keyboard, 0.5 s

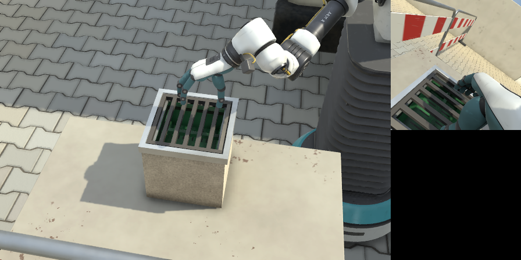R 19 849 927, -12 99 -12, -99 -11 5, 79, tips 15 0 124, 21 93 126, 4 94 125, -12 94 122, -27 93 108. Base. Camera 1145, 0 72 70, 100 0 0

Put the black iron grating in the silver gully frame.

> d87 r54 w1 k7 q9 j8
